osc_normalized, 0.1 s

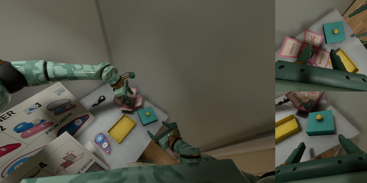R 307 -131 47, 71 35 -61, 45 -89 1, 97. L 469 8 145, -3 -46 -89, -100 9 -2, 54. Base. Camera 133 -6 596, 64 -5 -77, -8 -100 0

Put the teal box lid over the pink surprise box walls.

[0.000, 0.000, 0.000, 0.000, 0.000, 0.000, -0.77, -0.112, -0.093, -0.018, -0.026, -0.003, 0.054, 0.03, 0.000, 0.000, 0.000]
